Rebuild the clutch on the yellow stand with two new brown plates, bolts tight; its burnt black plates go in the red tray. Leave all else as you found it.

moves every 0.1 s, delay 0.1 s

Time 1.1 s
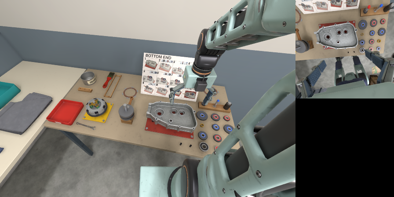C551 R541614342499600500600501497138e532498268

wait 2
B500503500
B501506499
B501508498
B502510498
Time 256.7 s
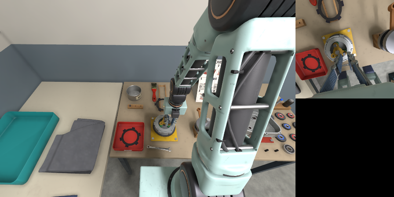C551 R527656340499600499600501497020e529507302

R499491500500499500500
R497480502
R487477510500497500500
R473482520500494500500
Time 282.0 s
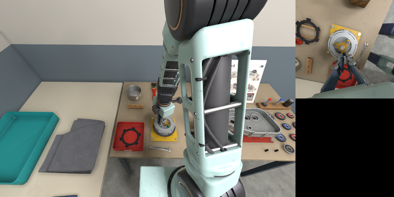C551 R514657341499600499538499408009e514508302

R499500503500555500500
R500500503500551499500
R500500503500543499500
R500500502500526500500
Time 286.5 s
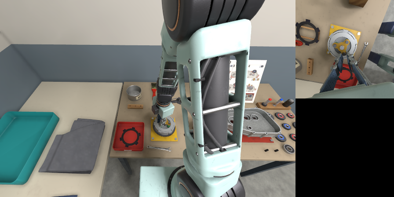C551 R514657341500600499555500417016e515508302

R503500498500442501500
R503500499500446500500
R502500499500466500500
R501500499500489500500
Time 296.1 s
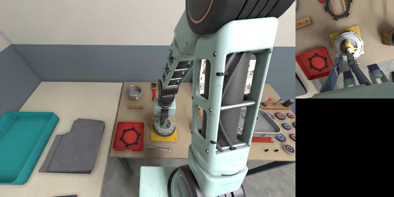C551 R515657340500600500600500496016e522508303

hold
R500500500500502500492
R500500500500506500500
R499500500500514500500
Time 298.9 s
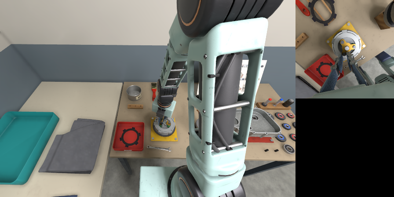C551 R515657340500600500595500468016e520508302

hold
R500500500499499500500
hold
R500500500500500500500
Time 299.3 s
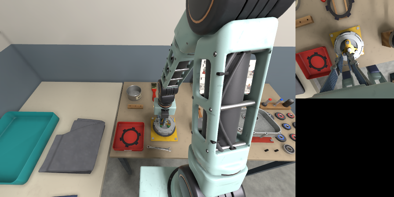C551 R515657340500600499600500498016e522508303

R500500499500501500484
R499500500500506500500
R499500500500514500500
R498500501500530500500
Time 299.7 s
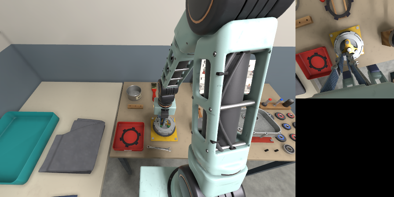C551 R515657340500600499600500494010e522508303

R497500501500545500500
R497500502500553500500
R497500502500555500500
R498500503500556500500
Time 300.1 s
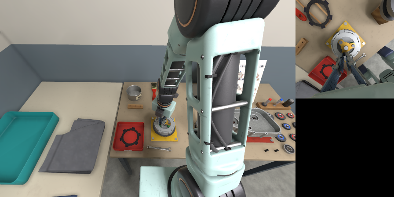C551 R514657341499600499579500439009e517508302

R498500503500555500500
R499500503500554500500
R499500503500555499500
R500500503500551499500
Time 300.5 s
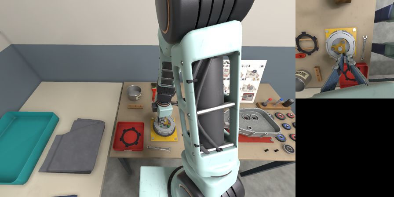C551 R514657342499600499497499400009e508510301

R500500503500544500500
R500500502500526500500
hold
R500500500
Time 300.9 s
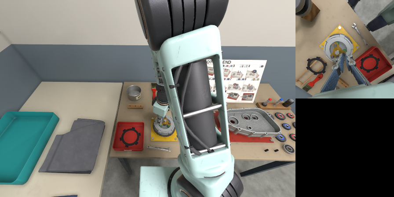C551 R514657343499600499448499414009e504511301

hold
R500500500500497500510
R499500499500482500507
R499500498501465500500
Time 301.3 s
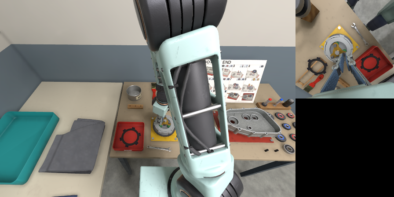C551 R514657343499600499453499412013e505511301

R500500497501453500500
R501500496500448500500
R500500496499449500500
R500500497500455500500
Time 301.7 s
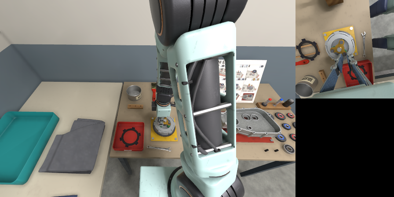C551 R514657342500600500512500401016e510509301

R501500499500473500500
hold
hold
hold
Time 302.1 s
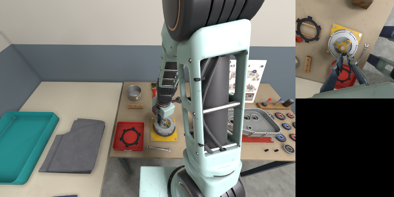C551 R514657341500600499553499415016e514509302

R500500500500500501484
hold
hold
hold
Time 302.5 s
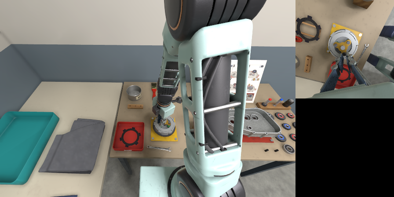C551 R514657341499600499553500415010e514509302

hold
hold
R499499501500507500500
R499499501500520500500
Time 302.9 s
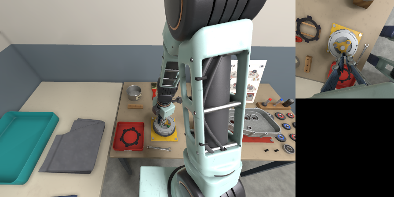C551 R514657341499600499552500414009e514509302

R499499502500529499500
R499499502500532499500
R499500502500525500500
R500500501501512500500
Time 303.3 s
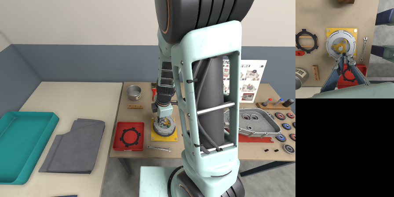C551 R514657342500600499514499401010e510509302

hold
hold
R500500500500500500510
R500500500500500500506
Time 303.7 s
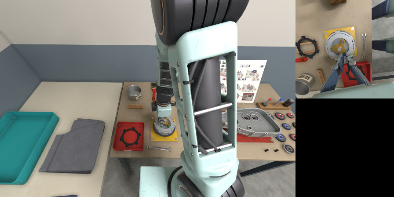C551 R514657342500600499508499400010e510509301

hold
hold
R500498500
R501491500500498500500
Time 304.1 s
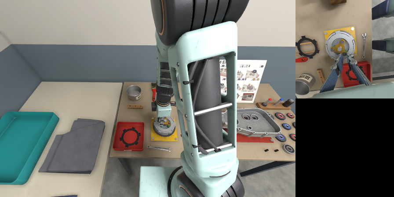C551 R513657342500600499508499400016e510509301

R501484500500493500500
R503487499500477500500
R506494500500461500500
R507499501500454500500
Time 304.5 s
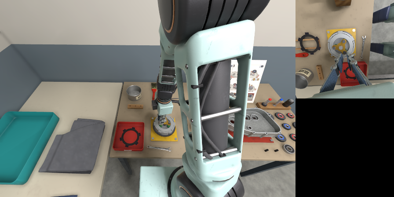C551 R515652342500600499532500405016e514506297

R507500501500452500500
R507500500500451500500
R507500500500451500500
R507500501500451500500
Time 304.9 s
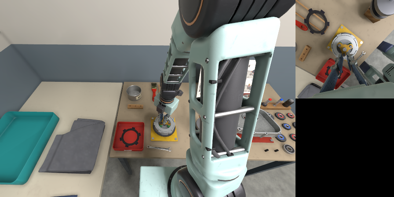C551 R517652342500600500582500443016e519506298

R507500501500451500500
R507500501500451500500
R507500500499451500500
R507500500500451500500
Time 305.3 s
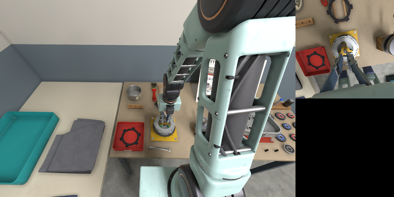C551 R521652342499600500597501523016e527506299

R507500500500452500500
R507500500500451500500
R507500501500451500500
R507500500500451500500
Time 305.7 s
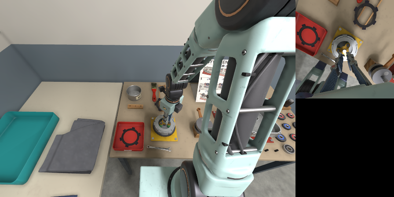C551 R523652342499600499564501576016e531506299

R507500500500451500500
R507501500500451500500
R507502501500453500500
R506503500500460500500
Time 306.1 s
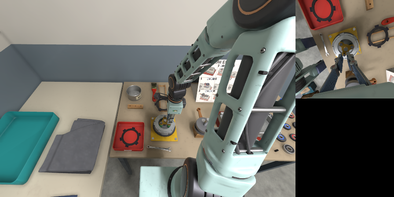C551 R526652343499600499496501600016e538506300

R504504500500470500500
R502508500500483500500
R501511500
R500509500
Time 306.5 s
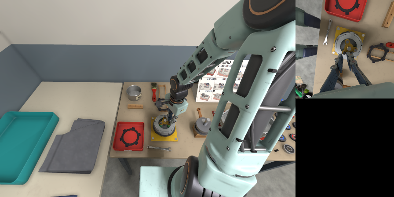C551 R528655343499600499452500588016e542508303

hold
hold
hold
R500500500500506500492
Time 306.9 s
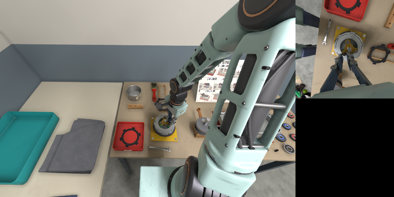C551 R528656343500600499452500588016e542509304

R501500499500514500500
R501500498500530500500
R501500497500545500497
R500499496500553500500
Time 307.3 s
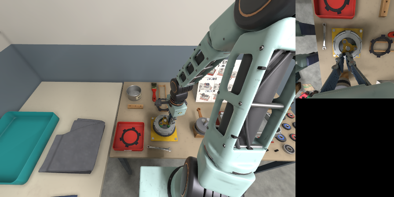C551 R529657342499600499483500599009e540508304

R499499496499555500500
R499499496499556500500
R498499497500555500500
R497499497500555500500
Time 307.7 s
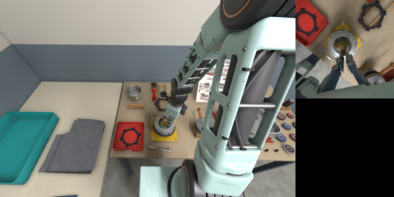C551 R528657341499600499562501579009e534507303

R497499498499554500500
R497499499499551500500
R497499499500543500500
R498499500500526500500
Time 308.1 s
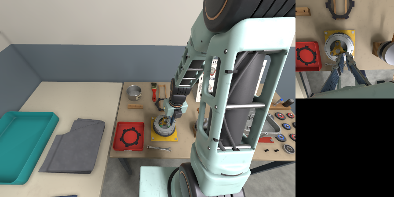C551 R527657340499600499599501512009e528507302

hold
R500499500500501500500
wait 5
R500498500
hold
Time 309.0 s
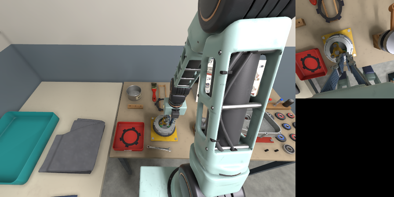C551 R527657340499600499600501497009e526507302

hold
R501498500500481500507
R502498500500462500500
R503498501500450500500
R503500501500445500500
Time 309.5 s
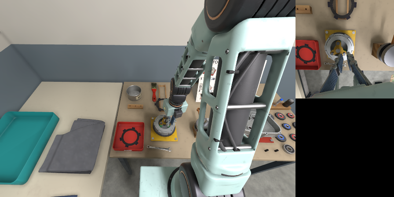C551 R527656340500600499590501543016e529507302

R503501502500442500500
R503501503500442500500
R502500503500442501500
R501500503500441501500
